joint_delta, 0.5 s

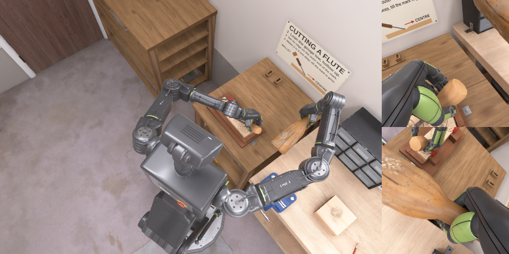R joints 95 36 -84 53 99 -94 -57, 579 -302 1090, -12 -39 -91, 22 88 -41, 0, tips 15 46 120, 22 49 125, 4 43 123, -12 47 122, -27 49 109. L joints 74 20 -85 102 47 -57 76, 474 -100 990, -11 -37 -92, -94 35 -3, 32, tips 14 -21 124, 21 -69 125, 4 -68 125, -13 -63 122, -27 -63 109. Torso joints 479. Base. Camera -173 -203 2278, 33 26 -91, 59 -81 -2

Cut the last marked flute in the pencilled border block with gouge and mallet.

R501493501486505490496500t508535477i495467478m502490494r500500500l500501500 L497492494494491490505485t501463486i499524492m501511496r500505498l500500500 B500500500
